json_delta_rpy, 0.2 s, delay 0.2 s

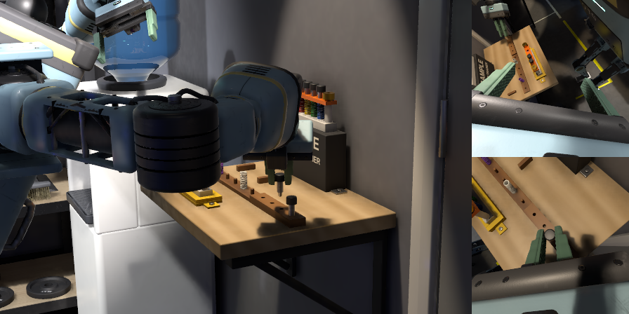R 488 -227 72, 28 54 -79, 88 -47 0, 16. L 341 197 260, -16 -77 -61, -80 47 -38, 110. Camera -46 -1386 443, 35 90 -25, 93 -37 -2

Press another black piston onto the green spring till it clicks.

{"right": {"position": {"x": -16.8, "y": 29.9, "z": 14.5}, "rotation": {"roll": -0.4, "pitch": 0.3, "yaw": 6.3}, "grip": 0.00}}
